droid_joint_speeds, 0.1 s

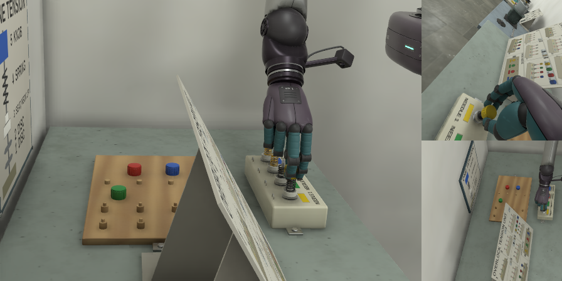R joints 26 59 28 126 -113 -14 13, 331 121 80, 0 0 -100, -1 100 0, 15, tips 13 30 124, 24 60 125, 6 61 124, -10 43 56, -22 42 51. Torso joints 842. Base. Camera 511 1062 423, -4 -95 -30, -100 3 5

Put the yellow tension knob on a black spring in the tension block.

[1.53, 1.13, 1.40, 0.22, -0.44, 1.74, -0.05, 1.00, 0.000, 0.000, 0.000, 0.000, 0.000, 0.000, 0.000, 0.000, 0.000, 0.000, 0.000, 0.000, 0.000, 0.000, 0.000, -0.005, 0.000, 0.000, 0.00]
